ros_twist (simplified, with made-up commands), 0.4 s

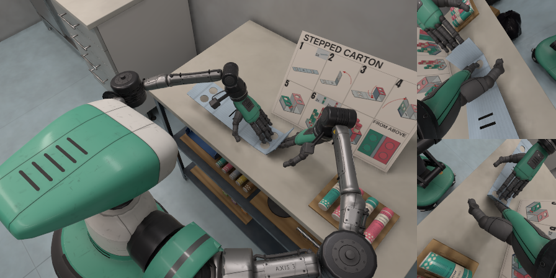R 561 -236 60, -2 -37 -93, 8 93 -37, 67, tips 92 70 74, 27 148 92, 5 156 99, -17 145 98, -39 124 84. L 564 31 18, -1 27 -96, -6 96 27, 61, tips 90 -73 71, 26 -143 96, 4 -155 100, -18 -147 96, -39 -125 83. Base. Camera 59 -368 878, 37 44 -82, 65 -75 -10

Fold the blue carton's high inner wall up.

right_twist: {linear: {x: 0.002, y: 0.070, z: 0.049}, angular: {x: -0.28, y: 0.02, z: 0.00}}
right_gripper: {position: 0.066}
right_thumb: {thumb_x: -0.005, thumb_y: 0.003, thumb_z: 0.002}
right_index: {index_x: 0.001, index_y: 0.003, index_z: -0.004}
right_middle: {middle_x: -0.002, middle_y: 0.002, middle_z: -0.002}
right_ring: {ring_x: -0.002, ring_y: -0.001, ring_z: -0.001}
right_little: {little_x: 0.000, little_y: 0.000, little_z: 0.000}
left_twist: {linear: {x: 0.000, y: 0.000, z: 0.000}, angular: {x: 0.00, y: 0.00, z: 0.00}}
left_gripper: {position: 0.048}
left_thumb: {thumb_x: 0.000, thumb_y: 0.003, thumb_z: 0.000}
left_index: {index_x: 0.000, index_y: 0.000, index_z: 0.000}
left_middle: {middle_x: 0.000, middle_y: -0.001, middle_z: 0.001}
left_ring: {ring_x: 0.000, ring_y: 0.000, ring_z: 0.000}
left_little: {little_x: 0.000, little_y: 0.000, little_z: 0.000}
cmd_vel: {linear: {x: 0.000, y: 0.000}, angular: {z: 0.000}}
